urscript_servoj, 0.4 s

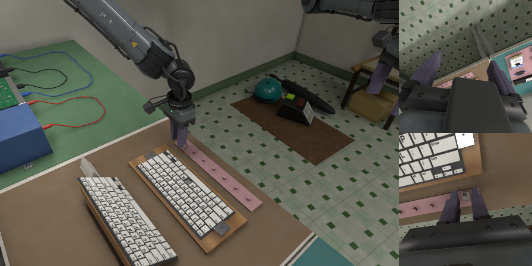R joints -37 49 -35 107 -10 -51 -23, 74 -301 32, 0 -5 -100, -100 4 0, 25. L joints 14 -8 -29 91 19 -104 63, 462 9 248, 1 -10 -100, 77 -63 7, 94. Torso joints 674. Base. Camera 595 -657 569, -59 50 -63, 63 77 2
servoj([-0.6520, 0.8510, -0.6088, 1.8739, -0.1825, -0.8943, -0.4037]) # right
rq_move(187) # right
servoj([0.2363, -0.1366, -0.5133, 1.5871, 0.3304, -1.8158, 1.0956]) # left
rq_move(0) # left
set_torso([0.674])
set_base([0.000, 0.000, 0.0000])

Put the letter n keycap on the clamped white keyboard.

servoj([-0.6474, 0.8458, -0.6068, 1.8612, -0.1936, -0.8830, -0.4019]) # right
